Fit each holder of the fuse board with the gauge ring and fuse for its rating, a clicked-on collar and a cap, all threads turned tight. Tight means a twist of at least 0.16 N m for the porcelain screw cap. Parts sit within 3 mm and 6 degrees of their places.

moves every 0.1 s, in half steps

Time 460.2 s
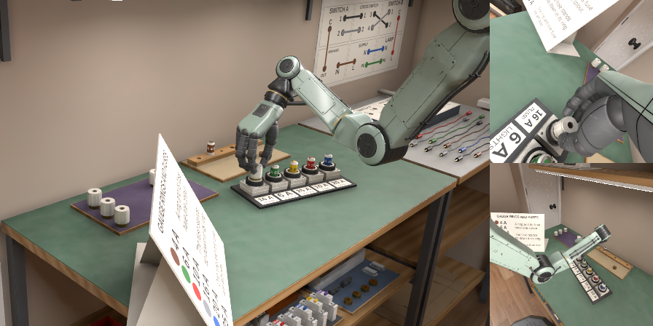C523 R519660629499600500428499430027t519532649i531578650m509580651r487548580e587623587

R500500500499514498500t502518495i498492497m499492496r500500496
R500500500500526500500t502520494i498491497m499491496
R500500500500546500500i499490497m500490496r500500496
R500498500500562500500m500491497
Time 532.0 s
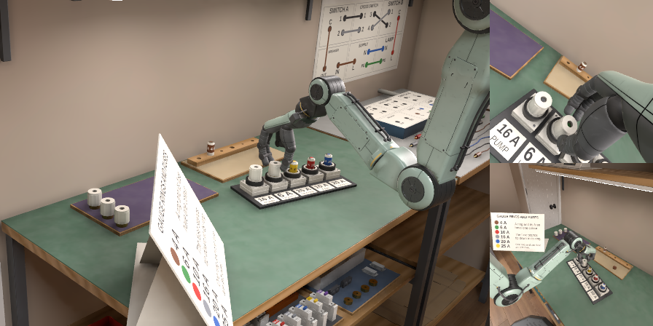C523 R532661637500600500426500567037t519528649i530584650m508584650r487548578e608635559

R500500500500432500500r500500502
R500502500500432500500
R500498500498432501500
R500498500497432500500
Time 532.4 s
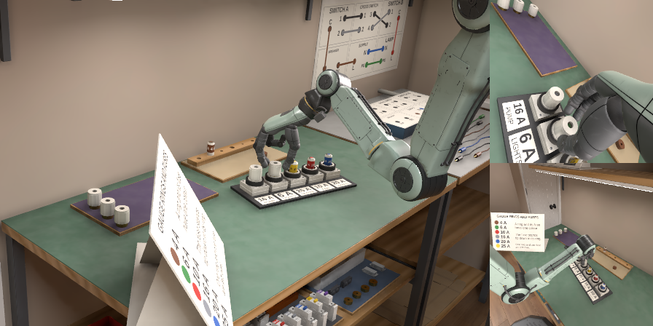C523 R532661637500600501402500521037t519528649i530584650m508584650r487548580e605634567

R500500500497432500500
R500500500498432501500
R500500500500434500500
R500500500499454498500
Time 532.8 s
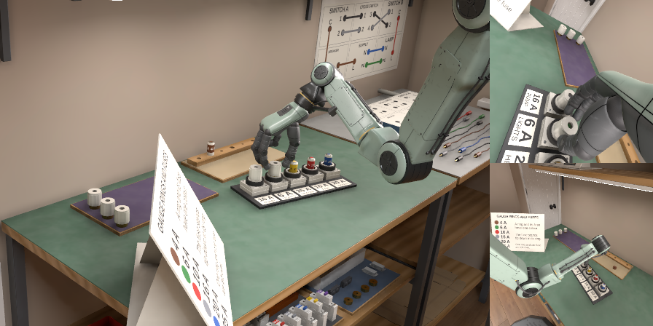C523 R532661637499600501405500469037t519528649i530584650m508584650r487548580e599629579

R500498500
R500498500
hold
Rt500501500i500498500m500498500
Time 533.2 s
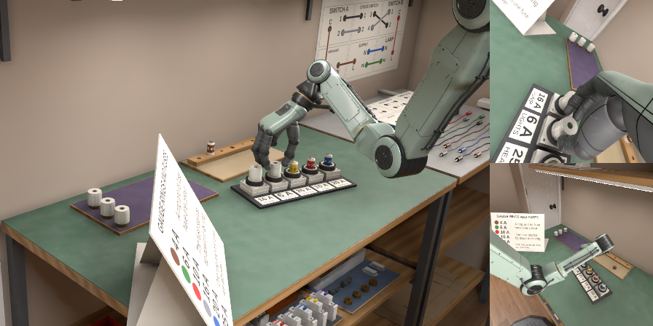C523 R532661637500600500408500462037t519528649i530584650m508584650r487548580e598628582

Rt500504500i500495500m500495500
Rt500505500i500494500m500495500
Ri500494500m500494500
R500500500500502500500t500499500i500494500m500494500
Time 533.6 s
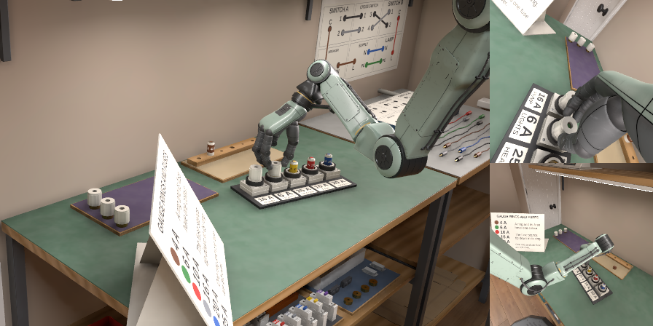C523 R532661637500600500407500462029t520531649i530579650m508580650r487548580e598628582

Rt500507498i500496498m500496498r500500499
R500502500500504500500t502518495i499492497m499493496r500500497
R503500500500514500500t503529491i498488495m499489494r500500496
R502498499500524500500m499488495
